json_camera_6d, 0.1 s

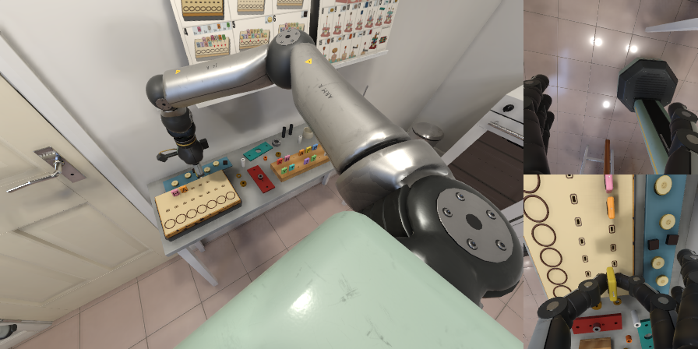R -227 -10 687, -2 59 81, -51 -70 50, 1, tips 0 -10 144, 23 78 145, 0 9 146, -23 78 145. L -481 289 278, 0 63 77, 80 -47 39, 126, tips 0 76 145, 23 -74 147, 0 -74 147, -23 -74 147. Base. Head -37 51. Camera 660, 0 -63 -77
{"right": {"position": [-0.227, -0.010, 0.687], "rotation": [-0.863, 0.395, -0.316, -0.505, -0.703, 0.501], "gripper": 0.001, "thumb": [0.000, -0.010, 0.144], "index": [0.023, 0.078, 0.145], "middle": [0.000, 0.009, 0.146], "ring": [-0.023, 0.078, 0.145]}, "left": {"position": [-0.481, 0.289, 0.278], "rotation": [-0.606, -0.616, 0.504, 0.796, -0.468, 0.385], "gripper": 0.126, "thumb": [0.000, 0.076, 0.145], "index": [0.023, -0.074, 0.147], "middle": [0.000, -0.074, 0.147], "ring": [-0.023, -0.074, 0.147]}, "base": [0.000, 0.000, 0.000], "head": [-0.651, 0.883]}

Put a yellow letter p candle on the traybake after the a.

{"right": {"position": [-0.266, 0.013, 0.693], "rotation": [-0.863, 0.393, -0.318, -0.505, -0.705, 0.498], "gripper": 0.000, "thumb": [0.000, 0.014, 0.130], "index": [0.023, 0.078, 0.146], "middle": [0.000, -0.030, 0.119], "ring": [-0.023, 0.078, 0.146]}, "left": {"position": [-0.481, 0.290, 0.278], "rotation": [-0.606, -0.616, 0.503, 0.795, -0.468, 0.385], "gripper": 0.126, "thumb": [0.000, 0.076, 0.145], "index": [0.023, -0.074, 0.147], "middle": [0.000, -0.074, 0.147], "ring": [-0.023, -0.074, 0.147]}, "base": [0.000, 0.000, 0.000], "head": [-0.650, 0.883]}
